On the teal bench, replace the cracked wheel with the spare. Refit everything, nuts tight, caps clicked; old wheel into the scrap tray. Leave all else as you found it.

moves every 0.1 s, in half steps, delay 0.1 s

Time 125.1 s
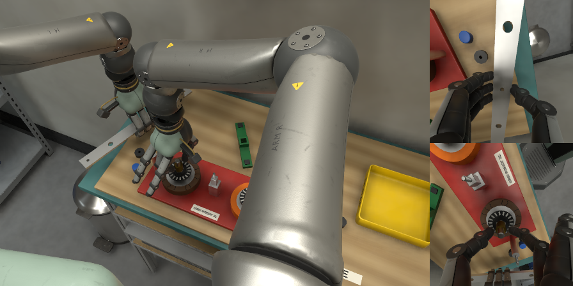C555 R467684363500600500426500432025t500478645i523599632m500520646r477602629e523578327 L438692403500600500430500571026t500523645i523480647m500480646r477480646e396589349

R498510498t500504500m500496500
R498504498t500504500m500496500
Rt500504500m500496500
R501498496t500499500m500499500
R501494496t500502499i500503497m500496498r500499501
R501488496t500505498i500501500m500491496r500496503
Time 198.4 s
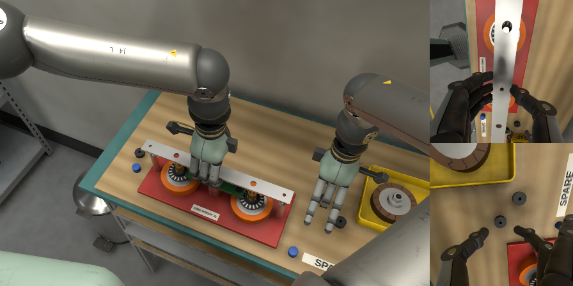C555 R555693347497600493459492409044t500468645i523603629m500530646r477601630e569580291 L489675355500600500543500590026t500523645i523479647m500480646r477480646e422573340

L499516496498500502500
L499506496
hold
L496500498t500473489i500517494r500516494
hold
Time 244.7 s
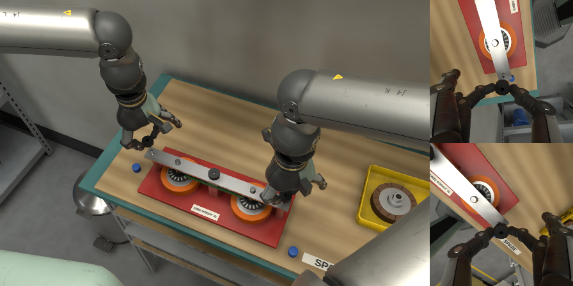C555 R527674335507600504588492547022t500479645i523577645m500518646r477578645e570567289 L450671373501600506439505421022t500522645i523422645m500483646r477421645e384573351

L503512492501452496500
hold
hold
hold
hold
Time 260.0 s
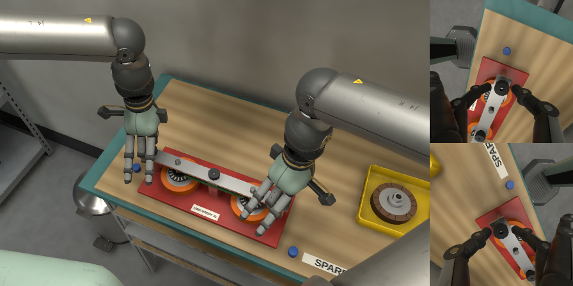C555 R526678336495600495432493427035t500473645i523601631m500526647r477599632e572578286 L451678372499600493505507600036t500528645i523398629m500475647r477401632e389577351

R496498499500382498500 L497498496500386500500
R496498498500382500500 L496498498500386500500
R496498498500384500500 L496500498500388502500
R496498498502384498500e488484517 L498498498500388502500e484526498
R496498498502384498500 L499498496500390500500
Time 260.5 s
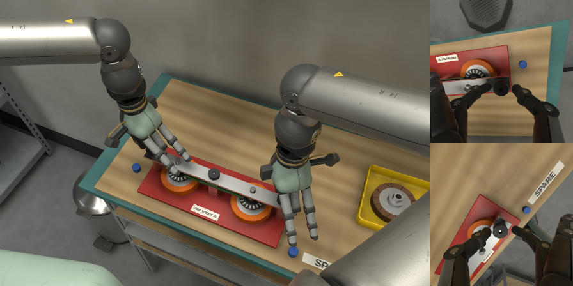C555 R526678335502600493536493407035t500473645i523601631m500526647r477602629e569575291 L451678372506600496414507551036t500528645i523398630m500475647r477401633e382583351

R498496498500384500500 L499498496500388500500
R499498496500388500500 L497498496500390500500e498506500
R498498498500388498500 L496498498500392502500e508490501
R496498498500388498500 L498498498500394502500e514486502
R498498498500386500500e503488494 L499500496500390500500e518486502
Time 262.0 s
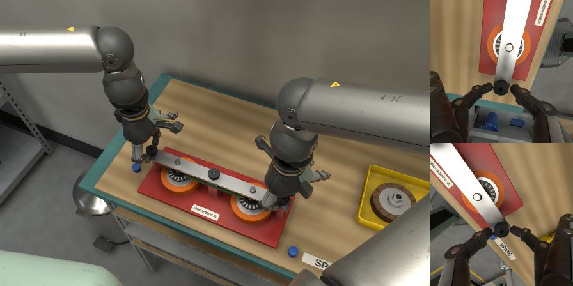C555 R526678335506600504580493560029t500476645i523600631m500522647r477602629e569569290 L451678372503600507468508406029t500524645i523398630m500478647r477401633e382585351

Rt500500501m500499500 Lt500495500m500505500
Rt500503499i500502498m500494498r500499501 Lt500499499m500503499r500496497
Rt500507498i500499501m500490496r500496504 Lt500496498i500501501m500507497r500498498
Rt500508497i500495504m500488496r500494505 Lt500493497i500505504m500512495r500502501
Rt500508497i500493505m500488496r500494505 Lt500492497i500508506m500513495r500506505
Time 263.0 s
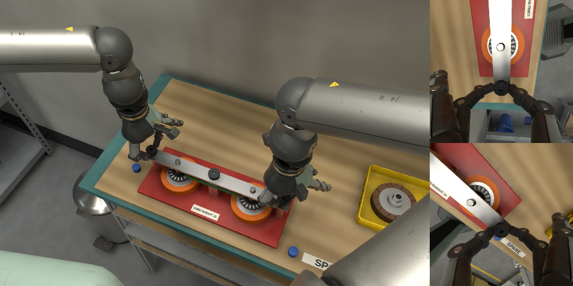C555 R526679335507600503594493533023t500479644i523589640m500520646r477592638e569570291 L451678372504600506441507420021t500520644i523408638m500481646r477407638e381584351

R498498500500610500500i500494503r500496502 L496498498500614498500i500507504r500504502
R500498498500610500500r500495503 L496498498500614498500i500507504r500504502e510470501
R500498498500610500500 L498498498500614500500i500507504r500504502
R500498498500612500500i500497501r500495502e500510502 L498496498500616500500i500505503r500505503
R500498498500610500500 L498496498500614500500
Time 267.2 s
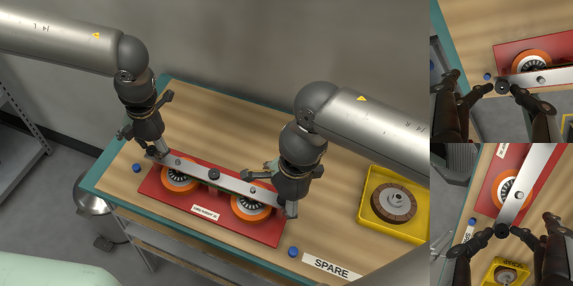C555 R526679335498600507480493598031t500476645i523579645m500524647r477580644e575584281 L451678372494600504583507444030t500525645i523421644m500477647r477416643e397564348

R498498498502382500500i500516489r500513492 L498498498500386502500t500502500i500486492
R498496500500382498500i500511492r500513491 L498498498500388502500i500488492r500491493
R498498498500384498500i500508493r500510492e494490515 L498498498502388500500t500499500i500490492e494532503
R498498500500382500500i500506495 L498500500502388500500
R498498500500382500500 L496500499500388502500e494524503
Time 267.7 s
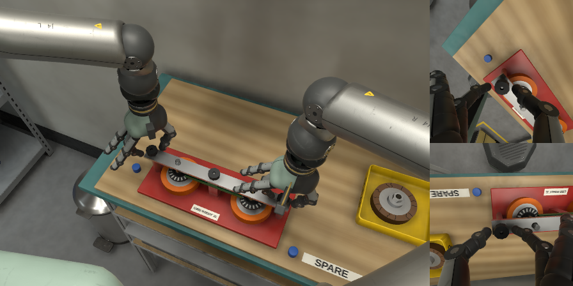C555 R526679335493600502404493527035t500473645i523600632m500526647r477600632e575581281 L451678372493600497589507546036t500528645i523402634m500474647r477408638e395573350

R496498499500382498500r500502498 L496498498500386502500i500498498r500495496e494508503
R496498499502384498500 L498498498502388500500r500494496e485506504
R498498498502382500500 L496498498500386500500e479508503
R498498498500382500500e485486526 L494498497500386500500e477512505
R496496499500382498500 L498496498500386500500r500494494
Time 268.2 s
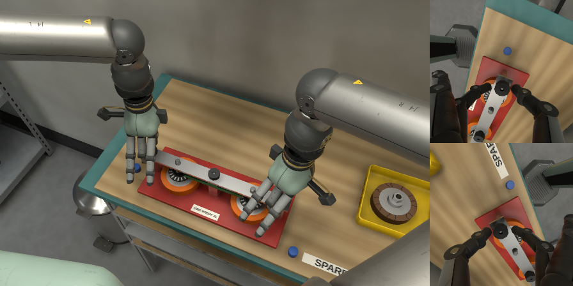C555 R526679335494600495433492426035t500473645i523602629m500526647r477602629e572579286 L451679372500600492503508600035t500527645i523404635m500474647r477403634e390577351

R494496499500382498500 L496500498500386502500
R496500498500382498500e487484525 L494500497500388502500e478530501
R498498498502382500500 L498498498500388500500e482508502
R498498498502382500500 L499498496500386500500r500499500
R496498498500382498500 L499498496500386500500
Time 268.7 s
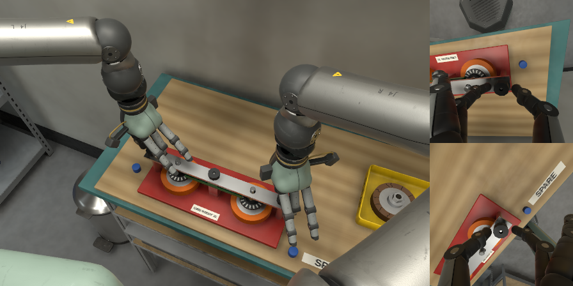C555 R526679336502600493538493408035t500473645i523602629m500526647r477602629e569574291 L451678372506600496414507550035t500527645i523405635m500474647r477398629e382582351

R496498498500384498500 L497500496500388500500e486526498
R496498498500382498500 L496500498500386502500
R496498498500386500500e498484502 L498498498500388502500e504506499
R498498498500386500500 L499498496500390500500e506488501
R499496496500386500500 L498496498502390500500e512486502
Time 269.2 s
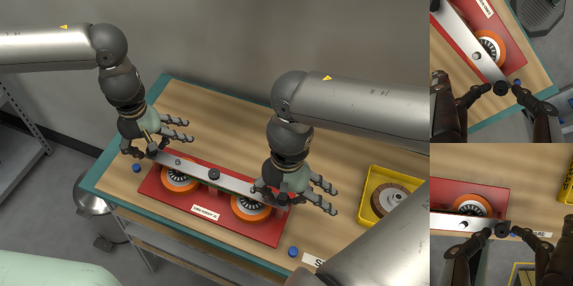C555 R526679336507600499599493491035t500473645i523602629m500526647r477602629e568571293 L451678372506600503414507450035t500527645i523405635m500474647r477397629e379587351

R499498496502386500500 L499498496500390502500e522488501
R498498498502410500500 L498498498500412500500e518492500
R498498498500456498500 L498498498500458500500
L496500498500488500500
R496498498500500500500
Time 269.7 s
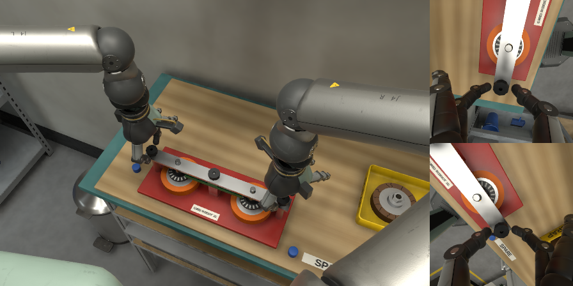C555 R526679336506600504580493560035t500473645i523602629m500526647r477602629e569568291 L451678372502600507467507406035t500527645i523405635m500474647r477398629e382584351

hold
hold
hold
hold
R498498498 L498498498
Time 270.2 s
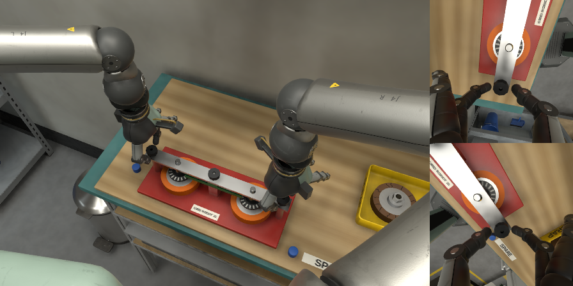C555 R526679335506600504580493559035t500473645i523602629m500526647r477602629e569569290 L451678372503600507467508406035t500527645i523405635m500474647r477398629e382584351

hold
L498498498
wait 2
Rt500503500m500496500 Lt500496500i500493494m500503500
Rt500505500m500494500 Lt500494500m500507500
Lm500505500
Rt500505500m500494500 Lt500494500m500505500
R498498498t500505500m500499500 Lt500494500m500501500
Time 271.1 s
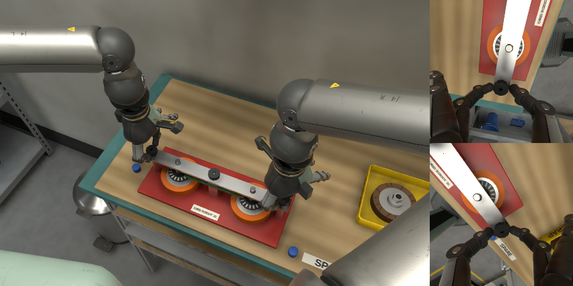C555 R526679335506600504580493559027t500477645i523602629m500521647r477602629e569569290 L451678372503600507467508406026t500522645i523400632m500479647r477398629e382584351

Rt500505500 Lt500493498i500498498m500511497r500501501
Rt500504499i500499501m500490497r500499501 Lt500485493i500501501m500525489r500503503
Rt500513495i500495504m500475490r500497503 Lt500477488i500504504m500536480r500507505
Rt500521490i500494505m500464481r500494505 Lt500478489i500507505m500535481r500508506
Rt500523489i500494505m500463480r500494505 Lt500477489i500507505m500536481r500506505
R496496498500524500500i500494505m500464481r500494505 L498496498500526500500t500477489i500507505r500507505
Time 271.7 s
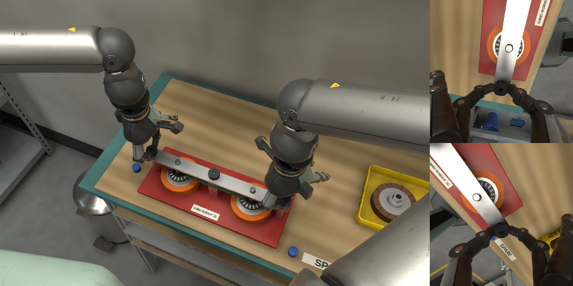C555 R526679335506600504580493559020t500481645i523599632m500518647r477600632e569569290 L451679372503600507467507406020t500519644i523404635m500481646r477404635e382584351

R498496498500568500500i500493505m500465482r500494505 L496498498500572500500i500507504
R498496498500600500500i500493505r500493505 L496498498500604498500i500507504r500506504e492474501
R498496500500610500500t500522490i500493504r500493504 L496496498500614498500i500506504r500507504
R498498500500610500500i500493504r500494504e495508511 L498496498500614498500i500507504
R498498498500610500500i500493504m500466482r500493504 L498498500500614500500
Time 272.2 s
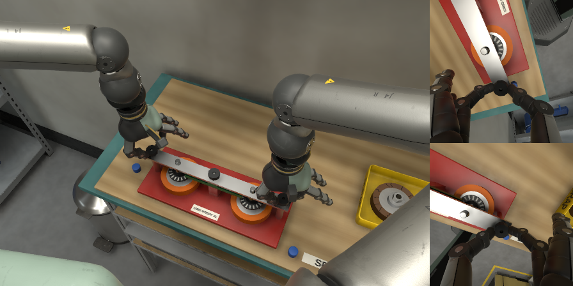C555 R526679335507600500600493499020t500481644i523589639m500518646r477590639e568571292 L451679372506600504416508447020t500519644i523414642m500481646r477413641e381580351

R500496498500610500500i500493504r500493504 L498496498500616500500i500502501r500504502e518470500
R500496498500610500500i500494503r500496502 L500496498500616498500i500501500r500504502
R500498498500610500500m500466483r500497502 L500498498498614498500e533472496
R501496496500612500500r500497501 L500496498500616498500
R501496496500612500500i500498501r500498501e505512493 L501496496500616498500i500502501r500502501
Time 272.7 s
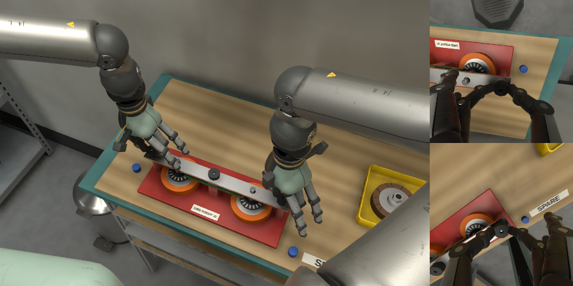C555 R526679336504600494550493414020t500481644i523580644m500518646r477582643e568574292 L451679372507600496413508549020t500519644i523420644m500482646r477419644e385572351

R501498496500610500500 L501498496500614500500
R501496494500610502500t500522490m500467483r500498501 L501496496500614500500e550466488
R501496494500610502500 L499496496500616498500
R501498494500610500500e508508485 L499496494500616498500e531498494
R501496494500612500500 L499496494500616500500e520518499
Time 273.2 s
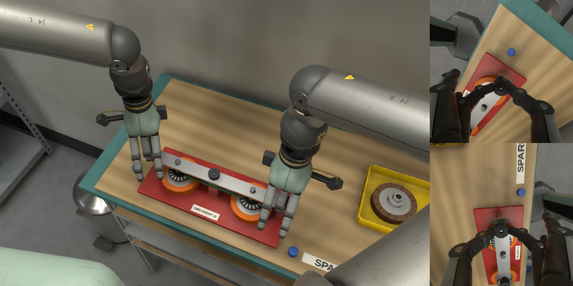C555 R526679336496600494451493413020t500481645i523578645m500518647r477579645e571578288 L451679372500600492503508600020t500519644i523422645m500482646r477421645e396563349

R499496494500610500500 L499498494500614500500e518516498
R499496492500610500500 L499496494500614500500e519504496
R499496492500610500500 L499496494498614500500e512502498
R499496494500610502500 L497498494498616500500e506502499
R497496494500610502500 L497498494500616498500e500502500
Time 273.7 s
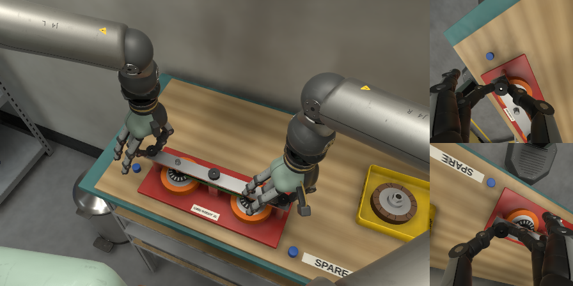C555 R526679336493600500400493498020t500481644i523578645m500518647r477578645e574580282 L452679372493600497589508545020t500519644i523422645m500482646r477421645e400564348

R497496494500610500500 L495496493500614498500e500498500
R497496494500610500500t500521491m500467484 L495496493500614500500e498496500
R497496494500610500500 L495498493500616500500e494500501
R497496494500610502500 L495498495500616500500
R495496495500610502500 L495498495500614498500
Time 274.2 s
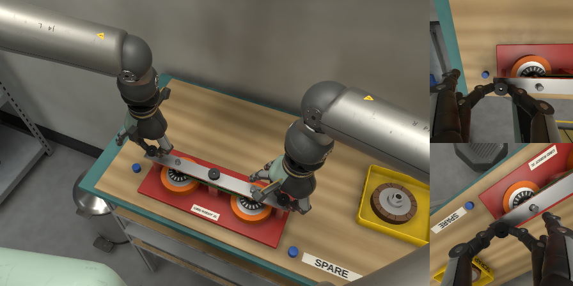C555 R527679336496600506448493585020t500481644i523578645m500519647r477578645e575583279 L452679372494600504580508441020t500519644i523422645m500482646r477421645e398563348

R495496495500612500500t500519492m500468485e489504521 L495496495500588500500
R496496498500610500500t500518492m500469485 L494496497500542500500
R496496498500584500500 L494498497
R496496498500540500500m500470485
hold
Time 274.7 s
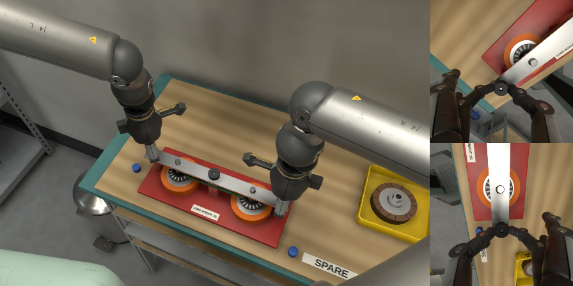C555 R526679335503600507541493591020t500481644i523578645m500519647r477578645e574585282 L452679372498600507531508405020t500519644i523422645m500482646r477421645e399558347

hold
R498496498500500500500
hold
Rt500510497m500484494 L494496497500498500500t500488495m500520492
R496496498500496498500t500501500m500500501 L494496497500494500500t500499500m500501500
R496496498500492498500t500499500m500501500 L494498497500492500500t500501500m500499500
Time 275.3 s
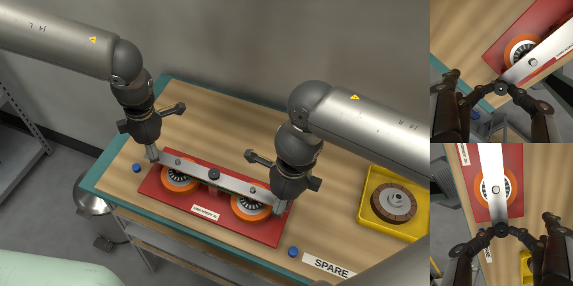C555 R526679335503600507544493589021t500480645i523578645m500519647r477578645e574585282 L452679372498600507532507406020t500519644i523422645m500481646r477421645e398558347

R498498498500490500500 L494498497500490500500
R498498498500466500500t500499499m500500499 L494498497500464500500t500501499m500500499
R498498498500422500500m500500499 L496498499500422500500
R498498498500392500500t500495500i500502499m500505500r500502499e508490487 L498498500502396500500t500505500i500498499m500497500r500498499
R498498498500386500500t500493500i500513493m500506499r500513493 L500498500502390500500t500506500i500487493m500496500r500488493
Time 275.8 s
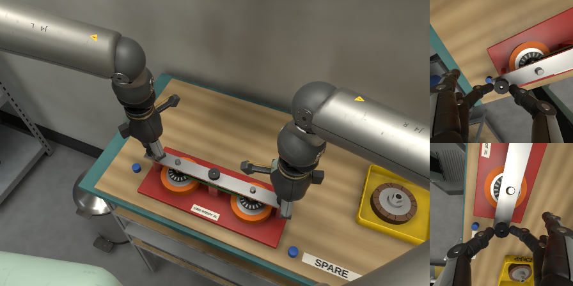C555 R526679335500600507503493600026t500478644i523578645m500522647r477578645e574584281 L451679372495600505568507427026t500522644i523422645m500479646r477421645e398561348

R498496498500384500500i500516491m500505499r500517490 L498498498500388502500i500486492r500486492
R498498500500382500500t500497500i500515491m500502499r500517489 L498498498500386502500t500503500i500486492r500487492
R498498500500382498500i500512491m500499500r500512491e497492508 L498500500500386500500t500501500i500488492r500488491
R498498498500382498500i500509493r500507494 L498500500500386500500i500490492r500490492
R498498500500382500500i500506494r500504496e492488519 L496498498500386502500i500493494
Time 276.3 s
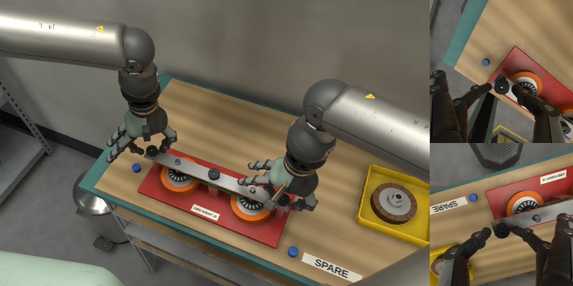C555 R526679335494600503413493548036t500473645i523597634m500526646r477599633e575582280 L451678372493600498597507524035t500527644i523403634m500475646r477403634e396571350

R498498500500384500500r500504496 L496498498502388502500e494518503
R498498500502384500500i500501499r500504496 L498498500502388500500
R496498498502382498500r500504496e487488527 L498498498500388500500i500497497r500499499e484512502
R496496499502382498500i500503498 L496498498500386500500e481510504
R496498499500382498500i500504496 L496498499500386502500i500497497e485504504
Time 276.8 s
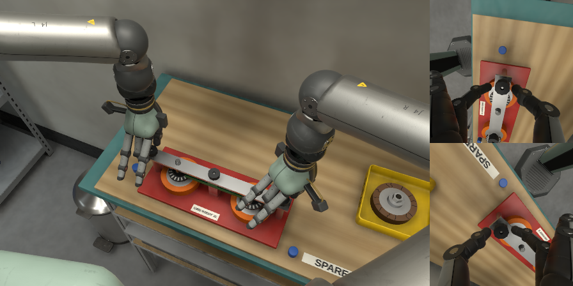C555 R526679336494600496418493443035t500473645i523600632m500525646r477598633e573579284 L452678372498600493526508596035t500527644i523400631m500475646r477398630e391577351

R496498498500384498500i500502498 L496500498500386502500
R498498498500384498500r500507494 L496498498500388500500e473524505
R498498498500382500500 L497498496500386500500
R496498499500382500500r500504496 L497498496500386500500
R496498498500386498500r500501499e488484519 L496500498500390500500e480524499
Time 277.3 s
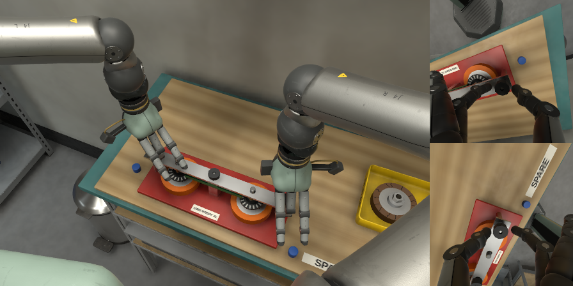C555 R526679336501600493514493401035t500473645i523602629m500525646r477603629e570576290 L451678372505600495427508568035t500527644i523400631m500475646r477398629e384581351

R496498498500388498500 L496498498500392502500e488504498
R496496498500388500500r500503497 L499498496500392502500
R497498496500386500500r500503497 L499498496500390500500e492516499
R497498496502386500500 L499500496500388500500
R498496498502386500500 L498498498502388500500e510504501
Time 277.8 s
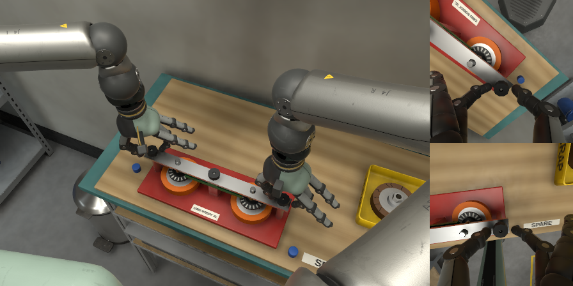C555 R526679335507600497594493466035t500473645i523602629m500525646r477601631e568572293 L451679372507600502404508472035t500527644i523400631m500475646r477398629e379586351

R499498496500388498500e501486496 L498498498500392502500e518488500
R498498498500390498500 L498496498500392500500e516492500
R498498498500402500500 L498498498500404500500
R498498498500444500500 L498500498500446500500
hold
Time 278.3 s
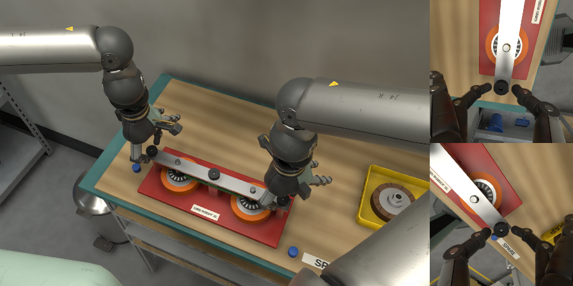C555 R526679335506600504582493557035t500473645i523602629m500525646r477601631e569569291 L451678372503600507466507406035t500527644i523400631m500475646r477398629e381586351

hold
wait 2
Rt500502500m500498500r500502498 Lt500499500i500498498m500502500
Rt500505500m500495500 Lt500495500m500505500
Rt500509500 Lt500492500m500508500
Rt500504500m500496500 Lt500491500m500504500
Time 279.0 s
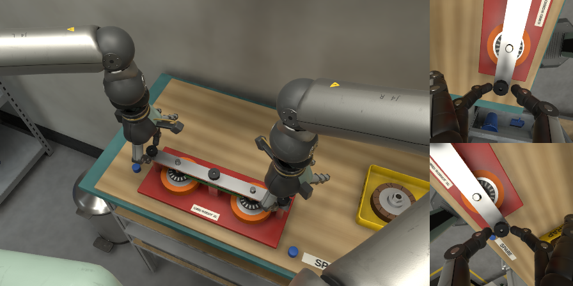C555 R526679335506600504580493559030t500475645i523602629m500522646r477600631e569569290 L451679372503600507468507406030t500525644i523400632m500478646r477398629e382587351

Rt500504500m500495500 Lt500496500i500497497m500499500
Rt500499500 Lt500499500m500503499
Rt500506498i500499501m500491497r500502498 Lt500491497i500499499m500518494r500503503
Rt500516494i500494505m500477490r500499501 Lt500482492i500501501m500532485r500506505
Rt500524490m500466482r500496503 Lt500477489i500504503m500537480r500506505
Rt500524489i500494505m500466481r500494505 Li500506504m500535481r500506505
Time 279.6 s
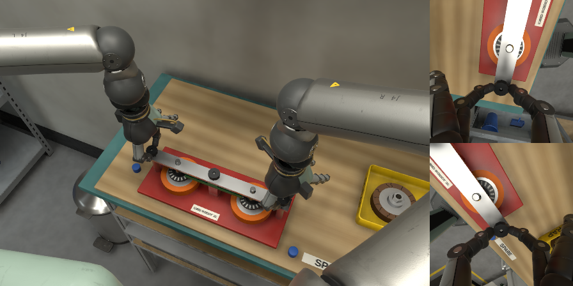C555 R526679335506600504580493559022t500479644i523601631m500518646r477599632e569569290 L451679372503600507468507406021t500520644i523402633m500481646r477400631e382587351

R496496498502512500500t500524489i500494505m500465481r500493505 L496498498500514500500t500477489i500506505m500535481r500506505e508482503
R496496499500554500500i500493505r500493505 L496498498500556500500t500477490i500507504r500507505e502462502
R498496500500592500500i500493505r500494504 L496496498500594500500i500507504r500506504
R498498500500606500500i500494504r500494504 L496498499500608498500i500506504e498470502
R498496500500610500500i500494504r500495503 L496498499500612498500i500507504r500505503
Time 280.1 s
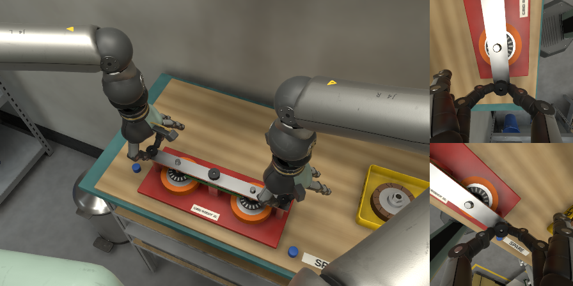C555 R526679335507600502596493526020t500481644i523591639m500518646r477590639e568570292 L451679372504600505435507425020t500519644i523412640m500482646r477410639e382581351

R500496500500608500500e493508511 L496496499500612498500
R500498500500608500500r500497502 L498496500500612500500i500503502r500505503
R500496498500606500500 L498496498500610500500i500503501r500504502
R500496498500604500500 L498496498500608498500
R502498498500608500500e504508497 L498496498498610498500i500501500r500502501
